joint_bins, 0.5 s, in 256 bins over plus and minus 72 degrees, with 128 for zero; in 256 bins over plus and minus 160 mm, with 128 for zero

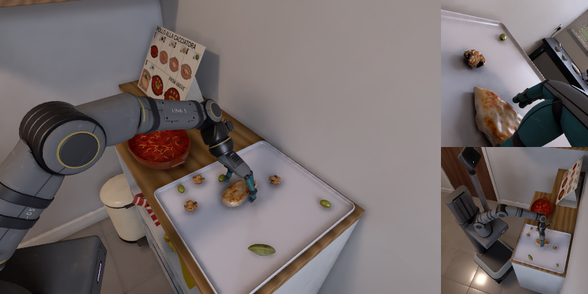R joints -37 48 2 67 -40 73 109, 531 239 28, 0 0 -100, 57 -82 0, 79, tips 13 -7 104, 18 84 106, 3 86 105. Torso joints 505. Base. Camera 395 -193 524, 15 77 -62, 98 -20 -1

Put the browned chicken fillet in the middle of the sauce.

128 130 128 129 128 126 130 253 128 128 128 128 128 128 128 128 128 128 128 128 128
